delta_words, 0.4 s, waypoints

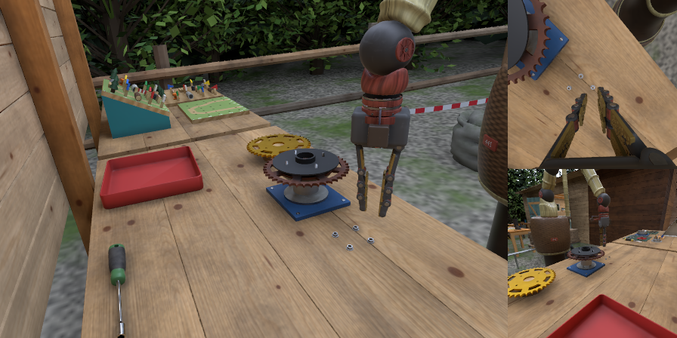R 204 340 561, -1 100 -1, 93 0 -37, 22. Base. Camera 435, -3 41 91, 100 8 0

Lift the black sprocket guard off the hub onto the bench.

R left 23 up 64 away 44 tipaway 0 open 38 B500500500
